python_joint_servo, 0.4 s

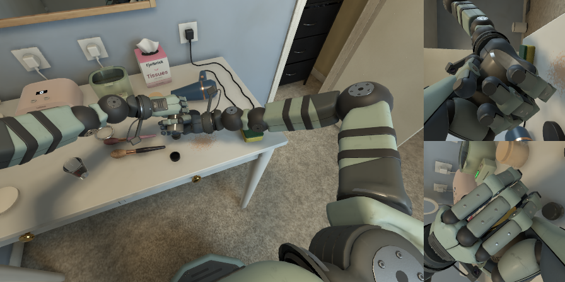R joints 103 47 49 105 -21 -16 47, 522 -31 130, -8 95 29, 65 27 -71, 3, tips 18 29 100, 18 50 102, 4 41 102, -11 46 100. L joints 112 13 43 80 -25 -21 -106, 573 -100 112, 47 -51 -72, 37 85 -37, 0, tips 14 -33 100, 17 -50 102, 4 -37 100, -10 -46 102. Torso joints 576. Camera 124 -28 541, 57 -22 -80, -36 -93 0
right.servo_j([1.790, 0.822, 0.852, 1.826, -0.375, -0.272, 0.814])
right.gripper.move(0.003)
right.move_thumb(0.018, 0.029, 0.100)
right.move_index(0.018, 0.050, 0.102)
right.move_middle(0.004, 0.041, 0.102)
right.move_ring(-0.011, 0.046, 0.100)
left.servo_j([1.951, 0.223, 0.745, 1.389, -0.443, -0.361, -1.850])
left.gripper.move(0.000)
left.move_thumb(0.014, -0.033, 0.100)
left.move_index(0.017, -0.050, 0.102)
left.move_middle(0.004, -0.037, 0.100)
left.move_ring(-0.010, -0.046, 0.102)
torso.move(0.576)

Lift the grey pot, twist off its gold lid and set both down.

right.servo_j([1.870, 0.800, 0.847, 1.896, -0.288, -0.167, 0.825])
right.gripper.move(0.000)
right.move_thumb(0.016, 0.051, 0.092)
right.move_index(0.017, 0.039, 0.099)
right.move_middle(0.003, 0.039, 0.101)
right.move_ring(-0.010, 0.044, 0.100)
left.servo_j([2.018, 0.164, 0.712, 1.440, -0.343, -0.238, -1.818])
left.move_thumb(0.017, -0.053, 0.091)
left.move_index(0.017, -0.036, 0.098)
